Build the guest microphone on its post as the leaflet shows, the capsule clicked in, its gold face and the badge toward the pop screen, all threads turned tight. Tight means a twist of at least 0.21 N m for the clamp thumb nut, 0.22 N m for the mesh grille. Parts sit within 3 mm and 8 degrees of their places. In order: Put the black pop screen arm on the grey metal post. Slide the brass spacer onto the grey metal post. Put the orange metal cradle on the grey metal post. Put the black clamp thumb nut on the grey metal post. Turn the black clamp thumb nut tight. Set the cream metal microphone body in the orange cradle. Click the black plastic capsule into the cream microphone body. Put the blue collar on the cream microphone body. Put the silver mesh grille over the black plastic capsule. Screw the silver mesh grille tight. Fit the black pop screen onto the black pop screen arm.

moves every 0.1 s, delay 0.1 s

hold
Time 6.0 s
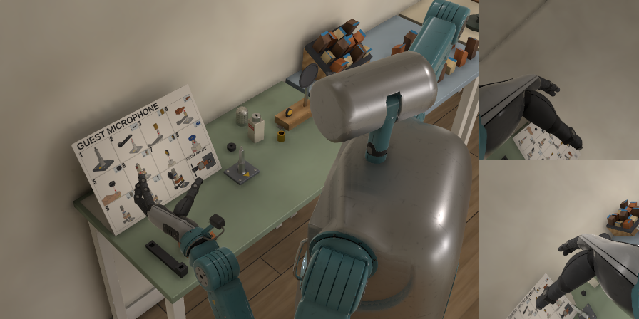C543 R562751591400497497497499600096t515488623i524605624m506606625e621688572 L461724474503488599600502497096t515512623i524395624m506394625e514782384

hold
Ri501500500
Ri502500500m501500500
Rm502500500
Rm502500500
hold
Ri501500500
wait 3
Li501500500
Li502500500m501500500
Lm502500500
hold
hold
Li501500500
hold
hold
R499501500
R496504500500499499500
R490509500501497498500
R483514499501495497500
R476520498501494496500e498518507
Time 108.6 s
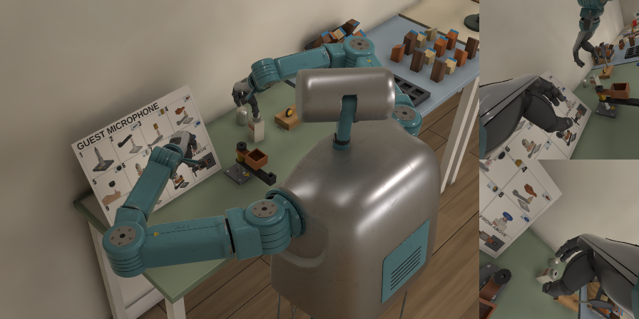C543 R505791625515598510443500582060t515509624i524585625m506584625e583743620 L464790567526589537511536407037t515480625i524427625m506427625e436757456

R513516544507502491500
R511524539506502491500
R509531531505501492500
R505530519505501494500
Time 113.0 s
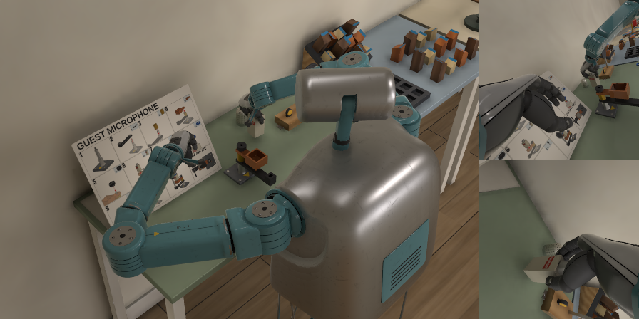C543 R512820648531591526435500576034t516522624i524571625m506571625e583756620 L464790567526589537510536407037t515480625i524427625m506427625e436757456

R501470489500481500500e523482505
R501472486499480500500
R500474483499480500500
R501476481500481500500
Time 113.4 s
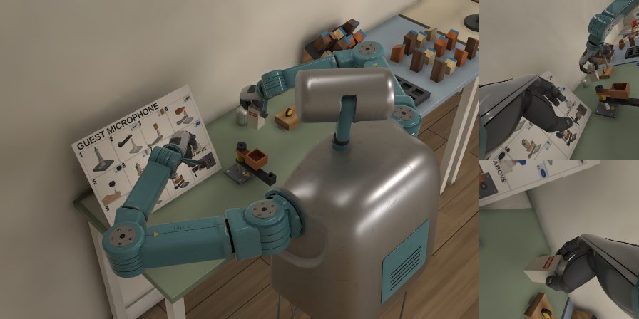C543 R512808643522592534416500554034t516522624i524571625m506571625e592749622 L464790567526589537511536407037t515480625i524427625m506427625e436757456

R501477479500481499500
R501479477499480499500
R500481476499480500500
R500483475500481500500e513490499
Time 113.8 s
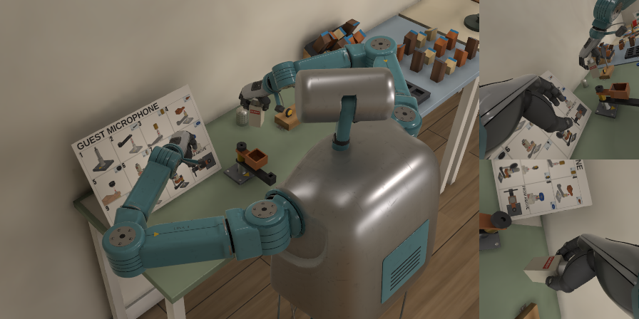C543 R512799634512592539404501528034t516521624i524571625m506571625e600745622 L464790567526589537510536407037t515480625i524427625m506427625e436757456

R500484473500481500500e512491499
R500486472499480500500e512493499
R501488472499480500500e511495499
R501489472500480500500e506494498
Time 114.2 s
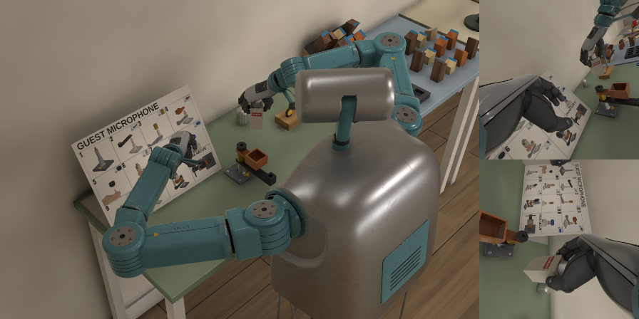C543 R511793623500592540400500499034t516521624i524571625m506571625e605741621 L464790567526589537510536407037t515480625i524427625m506427625e436757456

R501491471500481499500
R500492471500481500500
R500494471499480500500
R500496471499480500500
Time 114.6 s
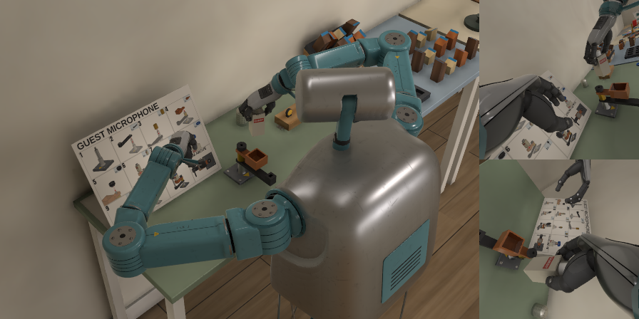C543 R511789610488591539404500471034t516521624i524571625m506571625e608740621 L464790567526589537510536407037t515480625i524427625m506427625e436757456

R500498470500480500500
R501502470500481499500
R500505472499481499500
R500510480499484500500
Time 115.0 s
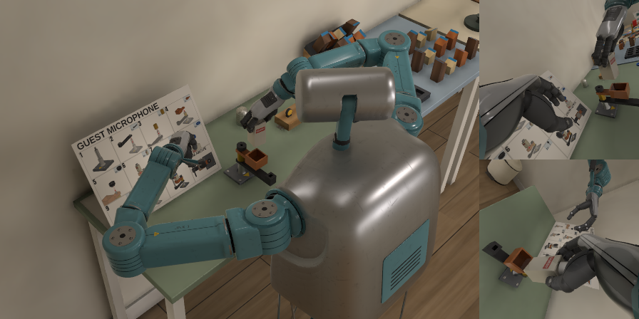C543 R511789598479592534417501445034t516521624i524571625m506571625e607740621 L464790567526589537510536407037t515480625i524427625m506427625e436757456

R500513488500489500500
R501513495500494500500
R500509498e498502500
R501505500e501499500
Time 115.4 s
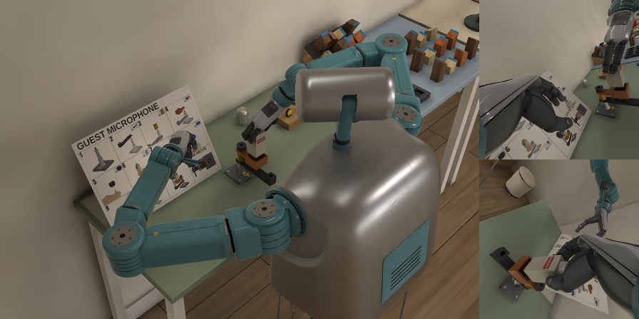C543 R510795593474592530426501433034t516521624i524571625m506571625e606742621 L464790567526589537510536407037t515480625i524427625m506427625e436757456

hold
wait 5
R500500500
hold
R500502500
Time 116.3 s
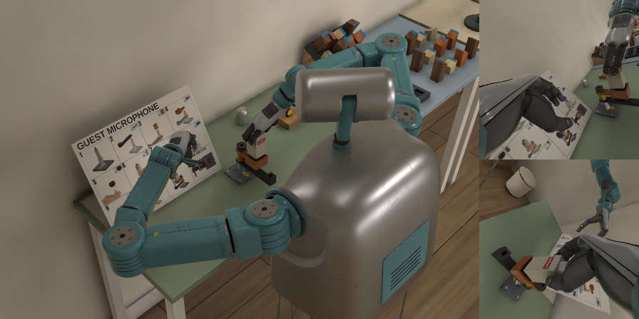C543 R510796593474592530426501433034t516521624i524571625m506571625e606742621 L464790567526589537511536407037t515480625i524427625m506427625e436757456

R500504500
R500505500
R500505500
R500505500t500525493m500487496
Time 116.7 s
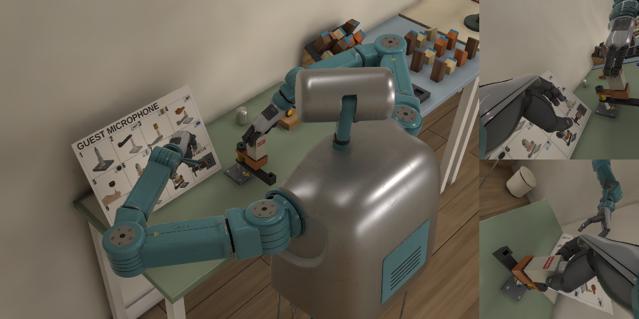C543 R510797593474592530426501433034t516521624i524571625m506571625e606743621 L464790567526589537511536407037t515480625i524427625m506427625e436757456

R500505499
R500505499
R501505500
R501505500
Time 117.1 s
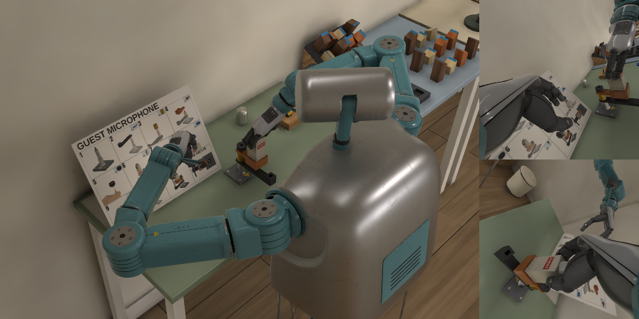C543 R510800593474592530426501433034t515522624i524571625m507571625e606744621 L464790567526589537511536407037t515480625i524427625m506427625e436757456

R500505500
R500505500
R500505500
R500505500
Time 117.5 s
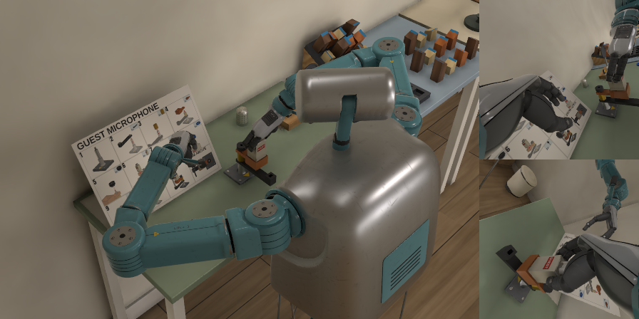C543 R510802593474592530426500433034t515522624i524571625m507571625e606745622 L464790567526589537511536407037t515480625i524427625m506427625e436757456

R500504500
R500503500
Rt502525493
hold
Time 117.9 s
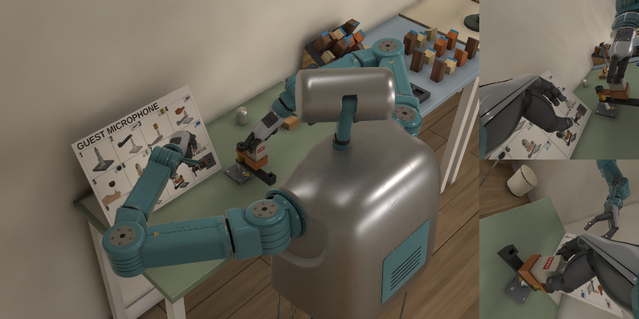C543 R510804593473592530426500433034t515521624i524571625m507571625e605746622 L464790567526589537510536407037t515480625i524427625m506427625e436757456

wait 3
R500500500
Rt502519496i499490498m499490497
Rt501507499i500497499m500497499
Rt500499500i500501500m500501500
Rt500499500
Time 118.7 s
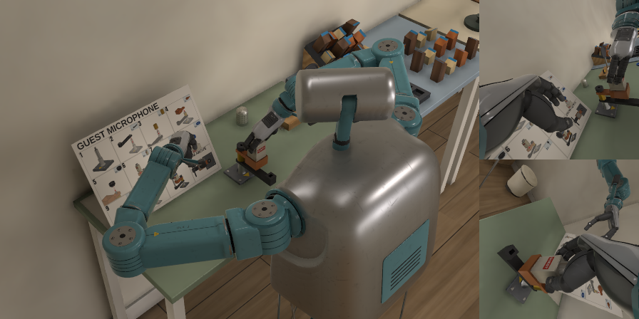C543 R510804593474592530426500433035t515521624i524571625m506571625e606746622 L464790567526589537510536407037t515480625i524427625m506427625e436757456

Rt500499500i500502500m500502500
Rt500498500i500503500m500502500
Rt500495500i500506500m500506500
Rt500494500i500506500m500507500
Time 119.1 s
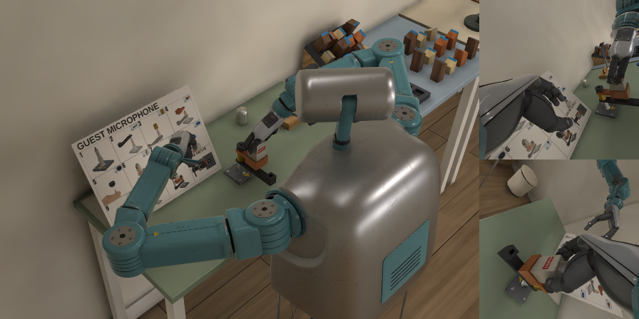C543 R510804593474592530426501433040t515518624i524573625m507573626e605746622 L464790567526589537510536407037t515480625i524427625m506427625e436757456

Rt500496500
hold
hold
hold
R500491500
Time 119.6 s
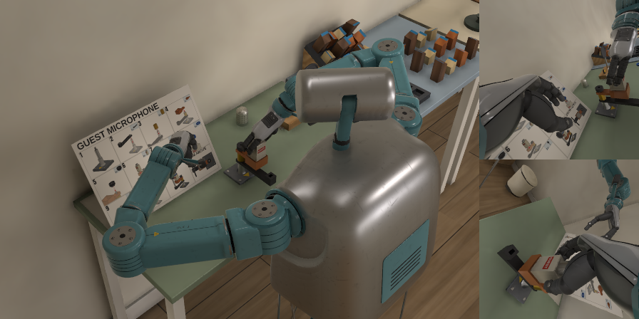C543 R510804593474592530426501433051t515514624i524579625m507580626e605746622 L464790567526589537510536407037t515480625i524427625m506427625e436757456

R500481500t500504500i499497500m500497500
R500474500t500507500i499495500m500494500
R501472502500502500500i500495500
R504474510499508500500t500505500i500495500m500494500e509486498
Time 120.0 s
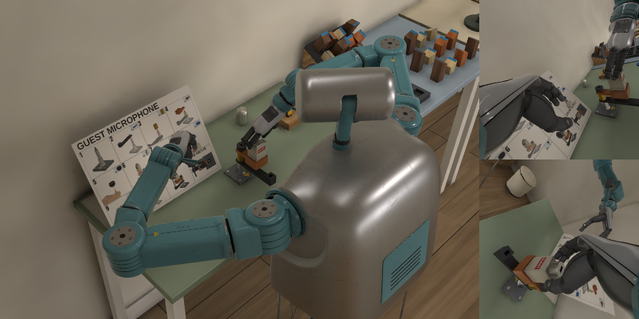C543 R510797593474592530426500433045t515516624i524577625m507578626e606743621 L464790567526589537510536407037t515480625i524427625m506427625e436757456

R507477520499513499500t500504500i500496500m500495500
R511482529500516499500t500500499i500500501m500499500
R513486535500518500500t501507499i500497500m500496499
R515491538499519500500t500501500i500498500m500499500
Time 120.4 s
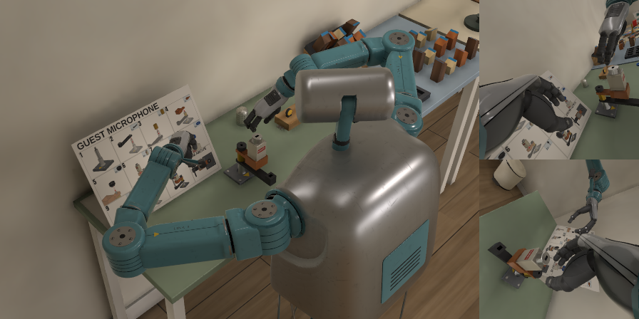C543 R513787601479592533416501446035t515522624i524572625m507571626e611739620 L464790567526589537511536407037t515480625i524427625m506427625e436757456

R515494540499519500500t500506499i500496499m500496499
R514496540500519499500t501514497i499492498m499492498
R514498539500519499500t500499500i501500500m499500500e512499497
R514500539499519500500i500502501m500503501e512500497
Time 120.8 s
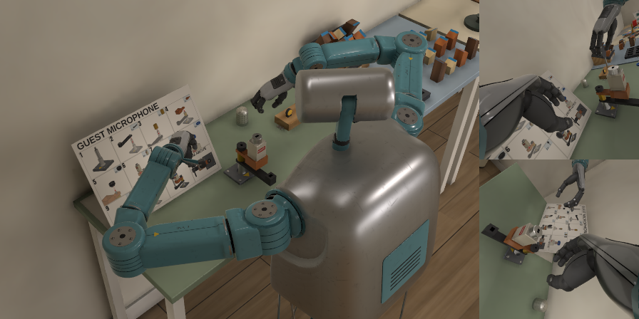C543 R520784617490592537404500472024t516528623i524568625m507567625e619740619 L464790567526589537510536407037t515480625i524427625m506427625e436757456

R515502540500519500500e509502497
R515504540500519500500e507503498
R515506539500518500500e507502498
R515509539499518500500
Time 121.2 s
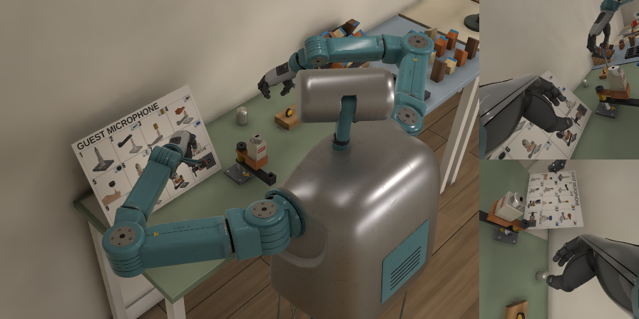C543 R527785634500593537400500499031t515524624i524570626m506570625e623740617 L464790567526589537510536407037t515480625i524427625m506427625e436757456

R514510539500519500500
R514514538500519500500
R513516536500519500500
R513520535500519500500
